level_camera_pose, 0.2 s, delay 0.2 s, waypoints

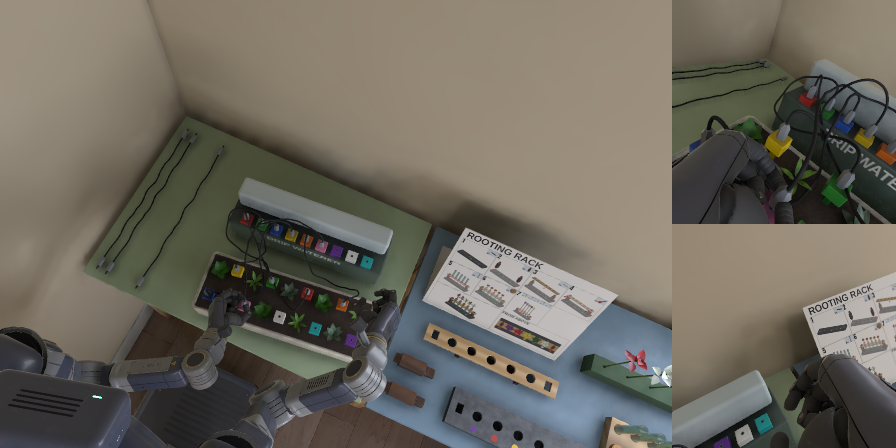R 175 1177 270, -33 66 67, 90 0 44, 12, tips 17 28 106, 17 66 108, 7 43 74, -10 40 66, -21 39 59. L -123 1341 286, 69 60 41, 56 -9 -82, 0, tips 16 -35 105, 18 -57 108, 6 -45 63, -10 -43 56, -22 -42 51. Base. Camera 1477, 8 93 36, 100 -8 0
R544794318467566567590500544012t500500500i500500500m500500500r500500500l500500500 L469835321569560541556491418000t500500500i500500500m500500500r500500500l500500500 B500500500

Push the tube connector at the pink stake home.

Rl501501499 L469837322569560542559489420001t504479487i505521485l501501501 B501500500
